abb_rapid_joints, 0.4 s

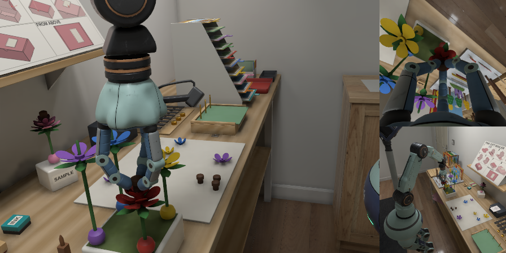R joints -35 26 96 -6 49 -56, 425 293 993, 4 2 -100, -7 100 2, 11, tips 0 -13 145, 11 7 145, -13 8 146. Torso joints 284. Base. Camera 191 677 1236, 34 -87 -36, -94 -33 -7
MoveAbsJ [-34.5,25.6,96.5,-6.1,49.4,-56.0], vmax, fine, tool0;
g_MoveTo 11.2;
Set_thumb [0.0,-12.8,144.7];
Set_index [10.9,6.7,144.8];
Set_middle [-13.0,8.1,145.6];
Set_torso [283.7];
Set_base [0.0,0.0,0.0];

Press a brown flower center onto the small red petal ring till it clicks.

MoveAbsJ [-34.6,25.7,96.4,-6.0,49.5,-55.9], vmax, fine, tool0;
g_MoveTo 12.7;
Set_thumb [0.0,-15.1,144.9];
Set_index [13.1,7.7,145.1];
Set_middle [-15.2,9.1,146.0];
